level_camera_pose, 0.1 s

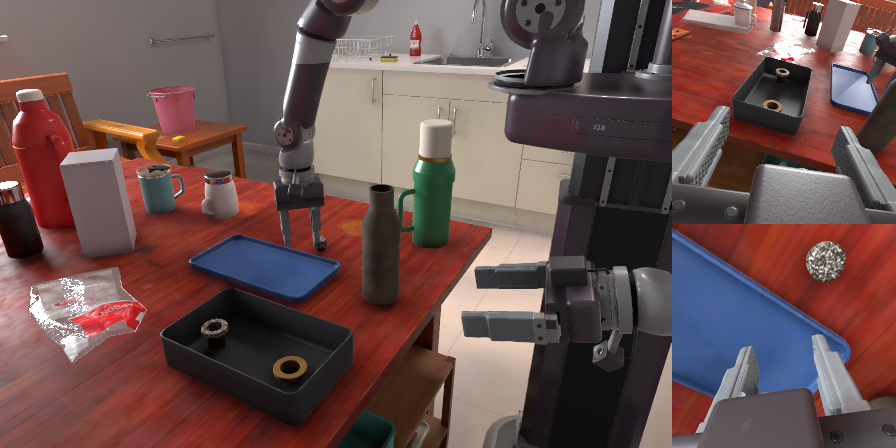R -84 444 916, 1 100 -1, 98 0 21, 50. L 161 324 489, -90 21 37, 38 0 93, 94. Base. Camera 1252, -1 41 91, 100 3 0
R479611479501600499598500521050 L540581372410521537538500593094 B500500500

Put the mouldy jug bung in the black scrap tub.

R485613492501600500600499501050
